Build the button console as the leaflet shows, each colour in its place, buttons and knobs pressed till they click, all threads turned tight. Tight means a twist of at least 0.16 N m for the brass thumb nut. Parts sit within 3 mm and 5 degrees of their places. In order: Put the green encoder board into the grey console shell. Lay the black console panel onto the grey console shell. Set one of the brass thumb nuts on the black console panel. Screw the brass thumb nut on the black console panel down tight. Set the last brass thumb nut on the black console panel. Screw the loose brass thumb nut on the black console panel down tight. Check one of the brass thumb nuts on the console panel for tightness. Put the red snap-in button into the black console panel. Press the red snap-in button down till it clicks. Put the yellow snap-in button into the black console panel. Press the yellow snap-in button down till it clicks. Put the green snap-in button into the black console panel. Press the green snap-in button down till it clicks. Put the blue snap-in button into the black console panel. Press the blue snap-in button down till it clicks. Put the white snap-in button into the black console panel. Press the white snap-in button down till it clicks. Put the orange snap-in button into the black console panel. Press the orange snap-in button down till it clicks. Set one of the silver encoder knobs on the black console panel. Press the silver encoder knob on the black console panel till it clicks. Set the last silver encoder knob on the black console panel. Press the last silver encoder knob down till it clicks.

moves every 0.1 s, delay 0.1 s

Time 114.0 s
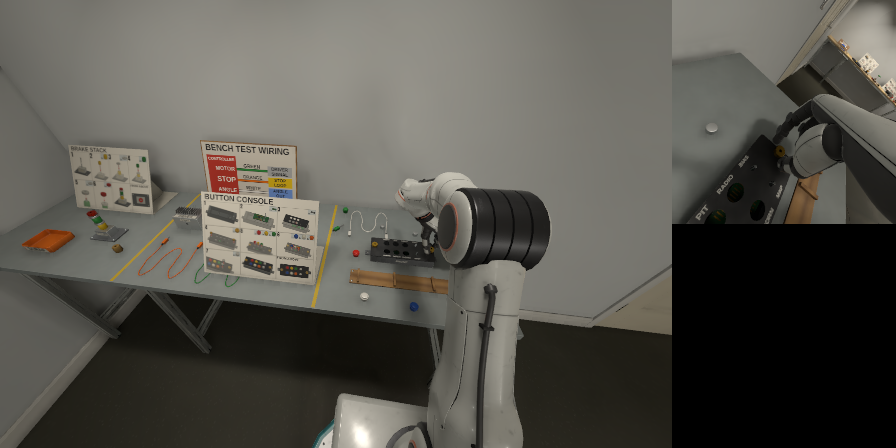C542 R587663401501600500600499506005t505547677i539583678m510564598r486559589l469557580e546550303 E508541

Rt507510499i495489498
Rt510511499i494489497
Rt510506500i495493498
Rt510506499i495494497
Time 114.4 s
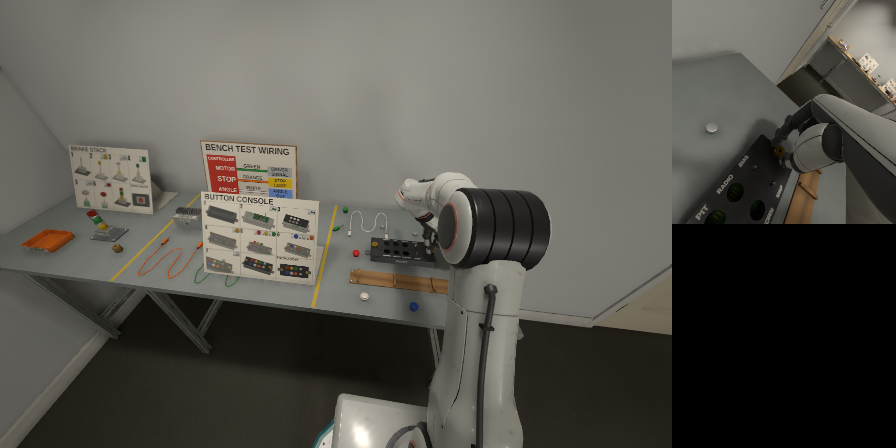C542 R586663401501600500600499506000t506553677i537577678m510564598r486559589l469557580e546550303 E508541

Rt511506498i495494497
Rt511507498i494494497
Rt513507497i494494496
Rt513508497i493493496
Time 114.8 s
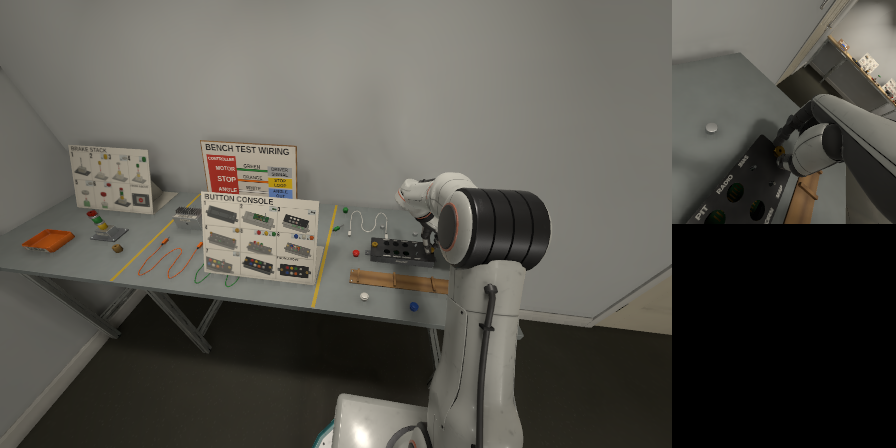C542 R587663401501600500600499506002t511549677i532581679m510564598r486559589l469557580e546550303 E508541

Rt512510497i494492497
Rt511511497i496490497
Ri498490497
Rt504499500i498502500
